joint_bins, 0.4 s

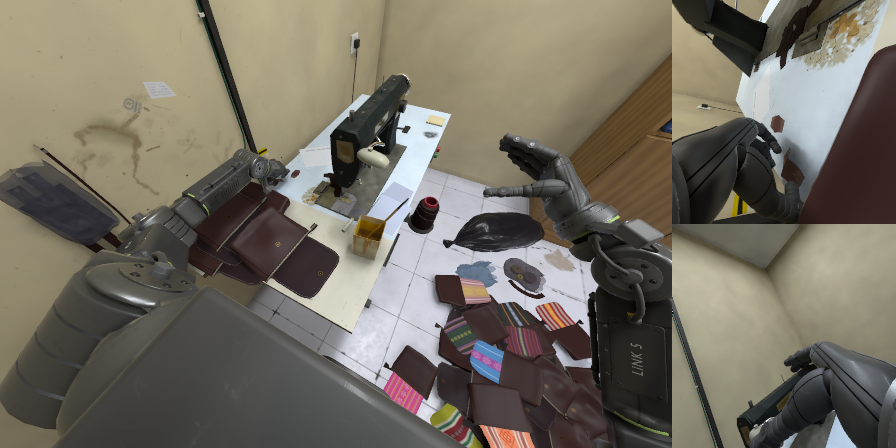R joints 26 31 -16 122 -104 35 -136, 500 -57 1102, 5 99 -13, 90 1 43, 81, tips 13 -10 103, 18 89 104, 3 90 105, -11 90 102, -24 88 86. L joints 25 55 -22 70 50 -42 -26, 573 531 766, 13 40 -91, -95 30 0, 24, tips 13 -14 91, 13 -65 92, 5 -37 62, -8 -33 56, -18 -33 50. Torso joints 667. Camera 119 37 1330, 54 29 -79, 47 -88 0

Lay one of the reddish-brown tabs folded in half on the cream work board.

128 128 128 128 128 128 128 255 128 128 128 128 128 128 128 128 128 128 128 128 128 128 128 128 127 127 124 131 131 123 79 128 128 128 128 128 128 128 128 128 128 128 128 128 128 128 128
